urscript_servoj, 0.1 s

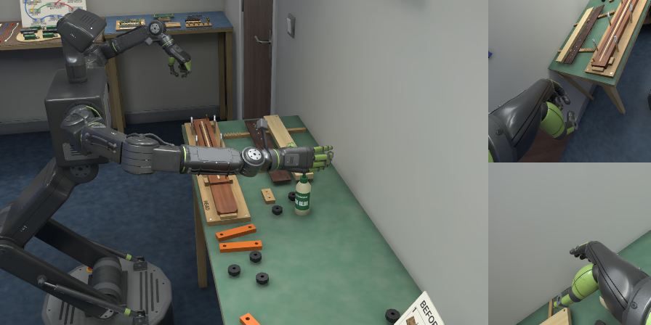R joints 106 59 -120 71 -141 -9 -40, 698 -363 201, 57 79 -24, 82 -57 8, 96, tips 15 -12 123, 21 104 125, 4 106 125, -12 107 121, -28 102 103. L joints 121 98 -98 107 107 -79 -22, 370 439 152, 0 0 -100, -83 55 0, 6, tips 17 -32 107, 18 -62 108, 7 -44 74, -10 -40 66, -21 -39 60. Torso joints 336. Base. Camera 271 -1687 916, 15 86 -48, 99 -17 0
servoj([1.8563, 1.0325, -2.1009, 1.2440, -2.4523, -0.1600, -0.6906]) # right
rq_move(0) # right
set_thumb([0.015, -0.012, 0.123]) # right
set_index([0.021, 0.104, 0.125]) # right
set_middle([0.004, 0.106, 0.125]) # right
set_ring([-0.012, 0.107, 0.121]) # right
set_little([-0.028, 0.102, 0.103]) # right
servoj([2.1187, 1.7028, -1.7070, 1.8625, 1.8683, -1.3806, -0.3794]) # left
rq_move(239) # left
set_thumb([0.017, -0.032, 0.107]) # left
set_index([0.018, -0.062, 0.108]) # left
set_middle([0.007, -0.044, 0.074]) # left
set_ring([-0.010, -0.040, 0.066]) # left
set_little([-0.021, -0.039, 0.060]) # left
set_torso([0.336])
set_base([0.000, 0.000, 0.0000])

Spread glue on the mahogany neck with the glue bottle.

servoj([1.8721, 1.1345, -2.1505, 1.2437, -2.4506, -0.2867, -0.6474]) # right
set_index([0.021, 0.106, 0.124]) # right
set_middle([0.004, 0.105, 0.125]) # right
set_ring([-0.012, 0.106, 0.121]) # right
servoj([2.1183, 1.7021, -1.7074, 1.8623, 1.8674, -1.3804, -0.3792]) # left
rq_move(240) # left
set_thumb([0.017, -0.033, 0.107]) # left
set_ring([-0.010, -0.041, 0.065]) # left
set_base([0.000, 0.000, 0.0001])
